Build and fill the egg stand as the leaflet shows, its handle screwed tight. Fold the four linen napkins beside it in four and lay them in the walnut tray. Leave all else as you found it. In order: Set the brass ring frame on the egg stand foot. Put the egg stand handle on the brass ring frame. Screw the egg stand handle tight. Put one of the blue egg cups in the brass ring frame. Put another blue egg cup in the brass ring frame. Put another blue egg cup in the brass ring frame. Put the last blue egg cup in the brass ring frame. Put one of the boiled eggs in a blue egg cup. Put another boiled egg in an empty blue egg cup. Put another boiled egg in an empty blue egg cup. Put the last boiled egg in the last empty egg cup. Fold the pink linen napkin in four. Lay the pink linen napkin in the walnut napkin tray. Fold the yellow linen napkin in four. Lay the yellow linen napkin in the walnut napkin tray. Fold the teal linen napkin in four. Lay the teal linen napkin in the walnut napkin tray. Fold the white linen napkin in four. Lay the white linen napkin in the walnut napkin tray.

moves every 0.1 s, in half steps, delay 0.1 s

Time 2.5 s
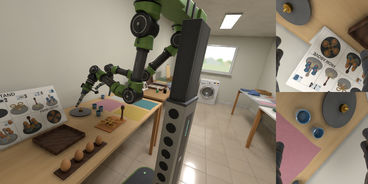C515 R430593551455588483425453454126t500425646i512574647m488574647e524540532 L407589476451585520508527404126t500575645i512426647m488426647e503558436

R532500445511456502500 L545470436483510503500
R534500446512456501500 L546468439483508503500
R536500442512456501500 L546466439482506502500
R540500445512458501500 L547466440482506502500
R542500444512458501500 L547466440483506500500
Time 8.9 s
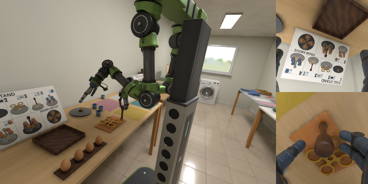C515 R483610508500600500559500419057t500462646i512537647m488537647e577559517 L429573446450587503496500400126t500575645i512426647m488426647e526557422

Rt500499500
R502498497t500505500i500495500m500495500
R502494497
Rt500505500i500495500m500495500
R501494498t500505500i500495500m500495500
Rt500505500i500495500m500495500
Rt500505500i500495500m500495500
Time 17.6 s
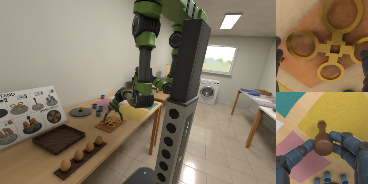C515 R506588582500600500539500408021t500481645i512519646m488520646e580559518 L467631489500600500406500465126t500575645i512426647m488426647e516557417

L501514498
hold
hold
hold
Lt500496500i500504500m500504500
Lt500488500i500512500m500512500
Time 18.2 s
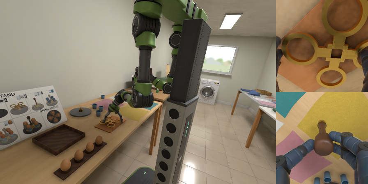C515 R506588582500600500539500408021t500481645i512519646m488520646e580559518 L467634489500600500406500465126t500575645i512426647m488426647e516557418

Lt500488500i500512500m500512500
Lt500489500i500511500m500511500
Lt500496502i500502501m500502501
Lt500485504i500510503m500510503
Lt500474505i500518504m500518504
Lt500472504i500522504m500522504
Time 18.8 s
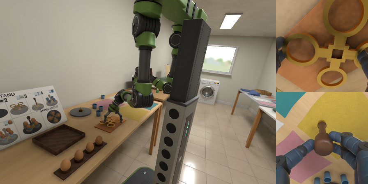C515 R506588582500600500539500408021t500481645i512519646m488520646e580559518 L467635489500600500406500465115t500566646i512434647m488434647e516557418

Rt500520492i500481492m500479491 Lt500471502i500524503m500524503
hold
hold
hold
L502494501
L502488501
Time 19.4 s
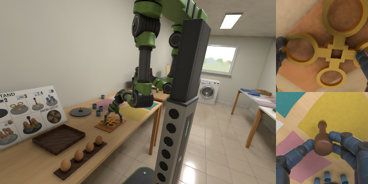C515 R506588582500600500539500408021t500481645i512519646m488519646e580559518 L467635489500600500406500465114t500565646i512434647m488434647e516557418

L502476501
L501466498
L496456495500504500500
L491448492499508502500
L483448486499516502500
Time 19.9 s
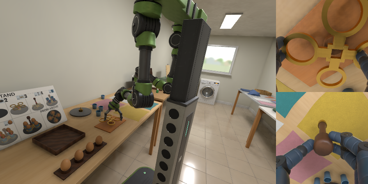C515 R506588582500600500539500408021t500481645i512519646m488519646e580559518 L467629489500600500406500466114t500565646i512434647m488434647e516557417

L476452482499524502500
L468458479500528500500
L467460478500530500500
L468464479499528502500
L472468481499526502500
